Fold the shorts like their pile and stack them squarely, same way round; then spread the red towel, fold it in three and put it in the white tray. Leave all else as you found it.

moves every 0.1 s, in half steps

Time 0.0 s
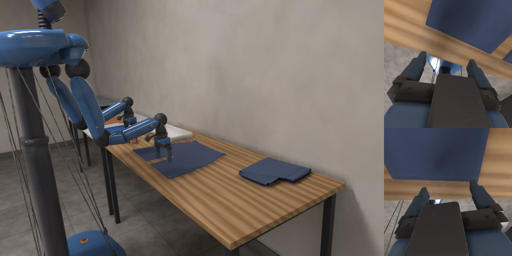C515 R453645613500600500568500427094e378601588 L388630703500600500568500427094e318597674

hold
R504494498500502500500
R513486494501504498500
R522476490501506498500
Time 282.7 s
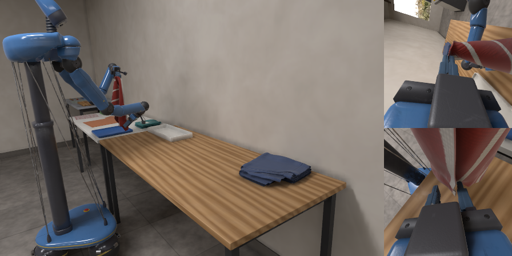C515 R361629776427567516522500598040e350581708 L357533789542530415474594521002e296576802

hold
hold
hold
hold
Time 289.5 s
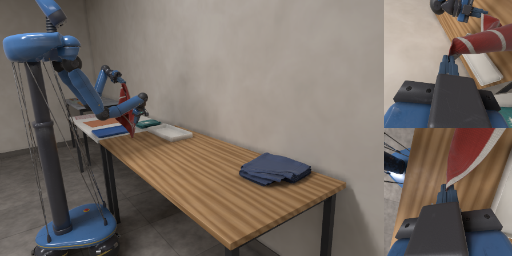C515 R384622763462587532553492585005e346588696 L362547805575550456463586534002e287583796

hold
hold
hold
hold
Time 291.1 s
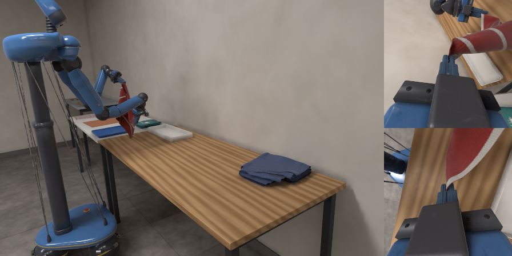C515 R384622763462587532553492585005e346588696 L361547805575550456463586534002e287583796

hold
hold
hold
hold
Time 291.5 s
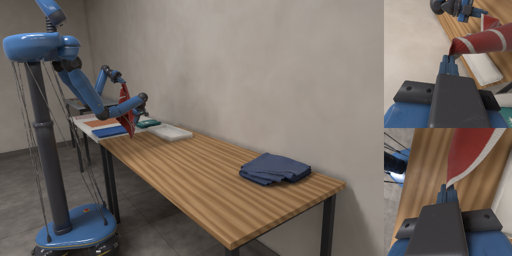C515 R384622763462587532553492585005e346588696 L361547805575550456463586534002e287583796

hold
hold
hold
hold
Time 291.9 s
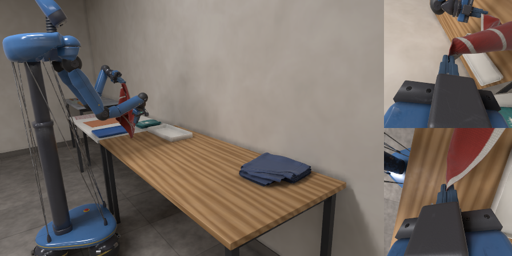C515 R384622763462587532553492585005e346588696 L361547805575550456463586534002e287583796

hold
hold
hold
hold
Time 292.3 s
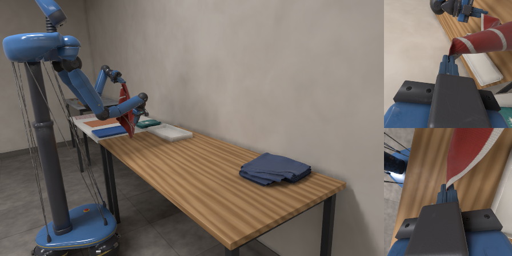C515 R384622763462587532553492585005e346588696 L361547805575550456463586534002e287583796

hold
hold
hold
hold
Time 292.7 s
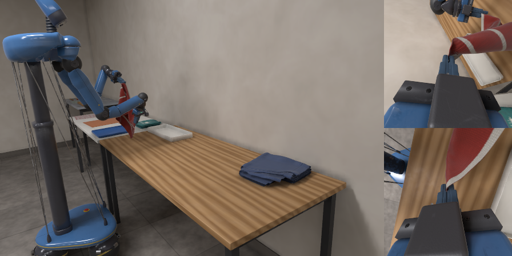C515 R384622763462587532553492585004e346588696 L361547805575550456463586534002e287583796

hold
hold
hold
hold
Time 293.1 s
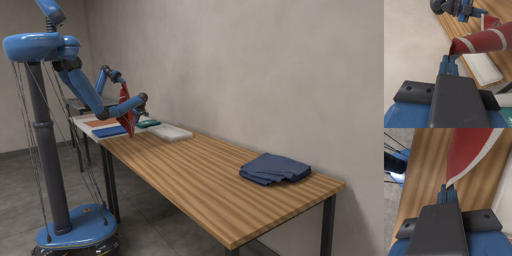C515 R384622763462587532553492585005e346588696 L361547805575550456463586534002e287583796

hold
hold
hold
hold
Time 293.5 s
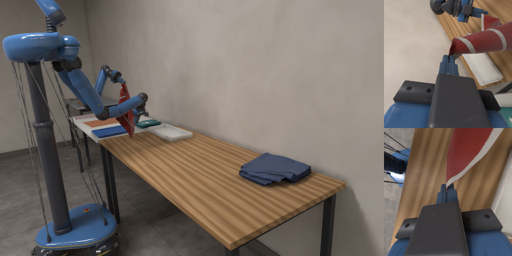C515 R384622763462587532553492585005e346588696 L361547805575550456463586534002e287583796

hold
hold
hold
hold
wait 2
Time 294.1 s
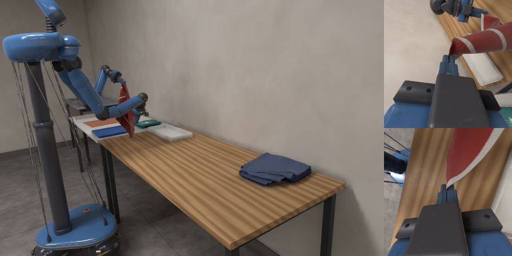C515 R384622763462587532553492585005e346588696 L361547805575550456463586534002e287583796

hold
hold
hold
hold
hold
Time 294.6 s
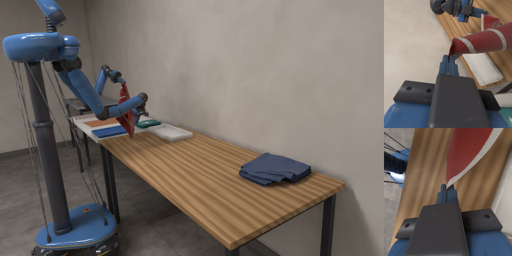C515 R384622763462587532553492585005e346588696 L361547805575550456463586534002e287583796

R516490493497506489500 L503512511506494501500
R532480484496514479500 L506524522514490504500
R536474481497516477500 L506528526516490504500
R535474483497516477500 L506528526515490506500
